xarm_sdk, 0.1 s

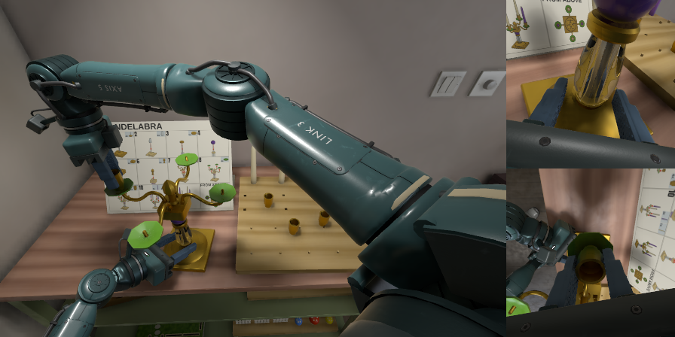R 580 -21 257, -3 -3 -100, 93 -36 -1, 30. L 502 -107 44, 28 -90 -33, -96 -29 0, 54. Base. Head -35 37. Camera 99 -50 567, 65 -46 -61, -58 -81 0
right.set_servo_cartesian([580.0, -21.0, 256.5, -179.3, 2.3, 69.0])
right.set_gripper_position(228)
left.set_servo_cartesian([501.7, -107.1, 44.0, -179.4, -70.9, -73.6])
left.set_gripper_position(421)
base.move(0.0, 0.0, 0.0)
head.move(-35.5, 37.3)

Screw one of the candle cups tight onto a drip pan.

right.set_servo_cartesian([581.0, -21.7, 255.5, -179.8, 2.3, 41.4])
right.set_gripper_position(6)
left.set_servo_cartesian([501.2, -106.2, 38.4, -180.0, -70.0, -73.1])
left.set_gripper_position(418)
base.move(0.0, 0.1, 0.0)
